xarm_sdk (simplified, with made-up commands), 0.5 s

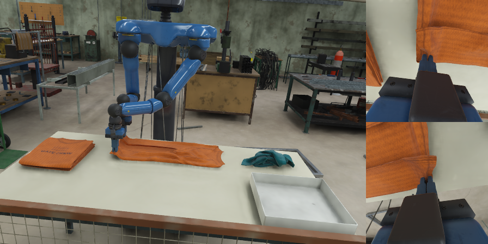R 283 -205 50, 5 0 -100, -1 -100 0, 6. L 492 -191 51, 5 0 -100, 0 100 0, 3. Base. Camera 1822 242 736, -94 -5 -35, -7 100 6
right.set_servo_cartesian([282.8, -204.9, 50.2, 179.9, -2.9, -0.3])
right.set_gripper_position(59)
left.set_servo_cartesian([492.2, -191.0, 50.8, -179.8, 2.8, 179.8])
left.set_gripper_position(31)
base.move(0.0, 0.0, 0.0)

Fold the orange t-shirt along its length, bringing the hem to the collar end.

right.set_servo_cartesian([283.3, -207.1, 44.4, 179.9, -2.4, -0.3])
right.set_gripper_position(36)
left.set_servo_cartesian([492.6, -193.5, 44.8, -179.9, 2.7, 179.8])
left.set_gripper_position(7)
